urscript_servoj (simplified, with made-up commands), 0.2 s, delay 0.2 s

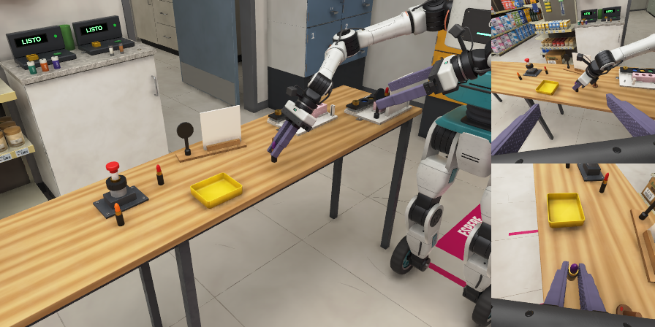R joints 66 44 -77 72 -137 56 58, 690 -371 878, 59 -19 -79, -31 -95 0, 19. L joints 64 23 -46 93 78 -63 165, 574 -57 1130, 32 -80 -50, -93 -37 0, 128. Torso joints 405. Base. Camera 1482 499 1531, -53 -68 -51, -78 63 -4
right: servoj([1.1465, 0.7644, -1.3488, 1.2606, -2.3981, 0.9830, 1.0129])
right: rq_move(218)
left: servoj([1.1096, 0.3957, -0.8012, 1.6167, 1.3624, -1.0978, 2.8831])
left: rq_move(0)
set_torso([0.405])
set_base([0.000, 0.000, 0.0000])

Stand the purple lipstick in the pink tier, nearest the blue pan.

right: servoj([1.1622, 0.7736, -1.3416, 1.2790, -2.3853, 1.0073, 1.0028])
right: rq_move(227)
set_base([0.000, 0.000, -0.0001])
